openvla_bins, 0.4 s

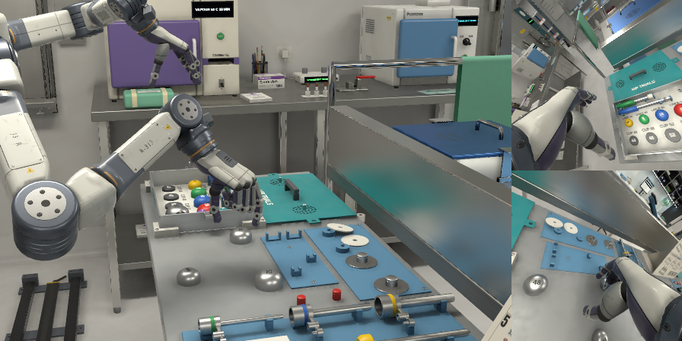R -37 91 1195, 1 96 29, 96 7 -26, 40, tips 15 9 125, 15 85 125, 6 43 74, -10 40 66, -22 39 59. L -202 -225 1552, 1 96 29, -88 14 -45, 96, tips 15 12 123, 21 -106 124, 4 -106 125, -13 -107 122, -28 -104 102. Base. Camera 526, -1 -96 -29

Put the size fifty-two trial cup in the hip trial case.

154 146 90 128 181 144 107 128 128 128 128 128 128 128 128 128 128 128 128 128 128 128 128 128 128 128 128 128 255 128 128 128 128 128 128 128 128 128 128 128 128 128 128 128 128 128 128
